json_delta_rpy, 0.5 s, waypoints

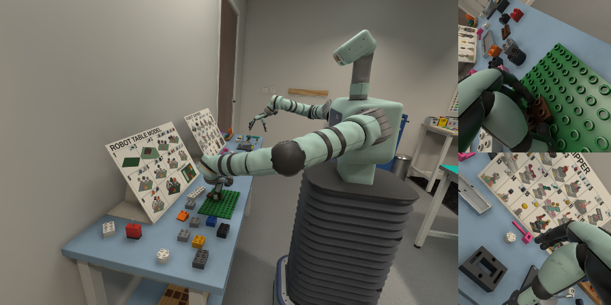R 440 -372 182, 0 0 -100, 100 0 0, 81, tips 13 -10 103, 18 89 104, 3 90 105. L 538 206 11, -2 3 -100, -3 100 3, 22, tips 14 -16 90, 14 -63 92, 5 -37 62. Base. Camera 352 948 483, 19 -92 -33, -98 -21 5

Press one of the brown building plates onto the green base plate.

{"right": {"position": {"x": 0.1, "y": -0.1, "z": -0.2}, "rotation": {"roll": 0.0, "pitch": -0.1, "yaw": 0.0}, "thumb": {"thumb_x": -0.1, "thumb_y": 0.2, "thumb_z": 0.0}, "index": {"index_x": 0.1, "index_y": -0.2, "index_z": 0.1}, "middle": {"middle_x": 0.0, "middle_y": -0.2, "middle_z": 0.0}}, "left": {"position": {"x": 0.0, "y": -0.2, "z": 12.6}, "rotation": {"roll": -1.6, "pitch": -1.0, "yaw": 0.0}, "index": {"index_x": 0.0, "index_y": 0.1, "index_z": 0.0}, "middle": {"middle_x": 0.0, "middle_y": 0.0, "middle_z": 0.1}}}
